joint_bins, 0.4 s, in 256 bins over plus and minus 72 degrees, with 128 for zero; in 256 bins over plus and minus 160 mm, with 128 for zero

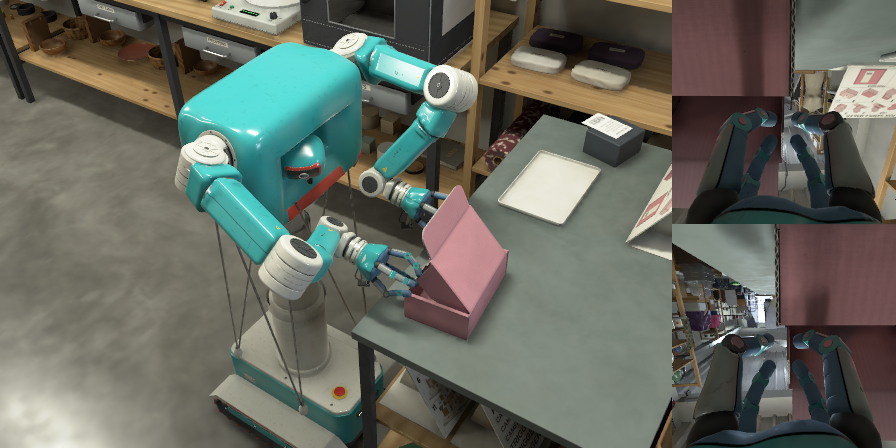R joints 79 34 -110 127 -10 -105 77, 456 -111 111, 97 7 -22, 10 71 69, 33, tips 0 -23 123, 23 0 123, 0 23 123, -23 0 123. L joints 104 12 -128 126 25 -112 115, 435 108 116, 97 7 -21, -20 69 -69, 27, tips 0 20 123, 20 0 123, 0 -20 123, -19 0 123. Torso joints 422. Base. Camera 1020 -1045 1206, -48 59 -65, 80 59 -6

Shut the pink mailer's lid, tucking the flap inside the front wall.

151 152 134 146 169 163 106 74 128 128 128 128 128 128 128 128 128 128 128 128 148 151 127 144 136 172 102 54 128 128 128 128 128 128 128 128 128 128 128 128 128 128 128 128
